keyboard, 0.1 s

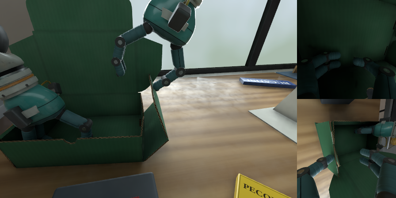R -17 99 262, -47 88 -2, -88 -47 -4, 62, tips 0 -39 139, 12 40 142, -12 40 141. L -161 236 203, 32 95 2, 95 -32 4, 26, tips 0 22 129, 12 -21 131, -12 -21 131. Base. Head -7 29. Camera 246, 0 49 87, 100 0 0

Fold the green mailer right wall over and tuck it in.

R> d22 r1 s1 thumb 0 -2 1 L> z4
